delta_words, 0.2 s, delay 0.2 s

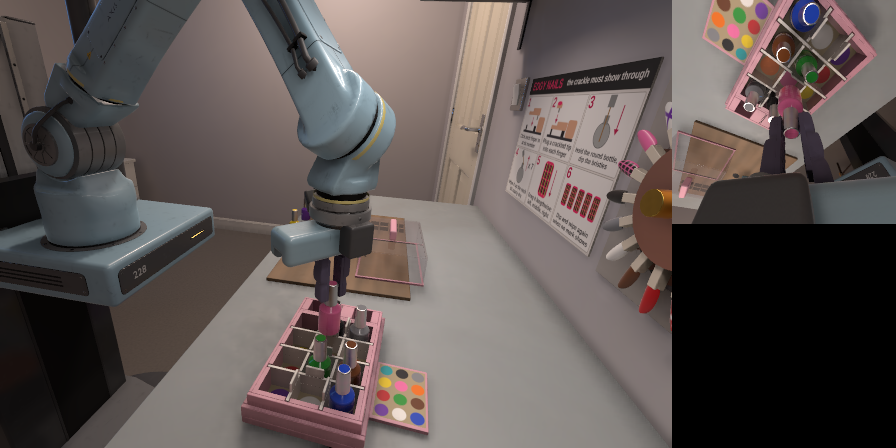R 12 216 348, 0 100 0, -82 0 -57, 14. Base. Camera 342, 2 36 93, 100 -6 0

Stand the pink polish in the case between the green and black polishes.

R left 1 down 14 away 1 tipright 1 close 14 B500500500
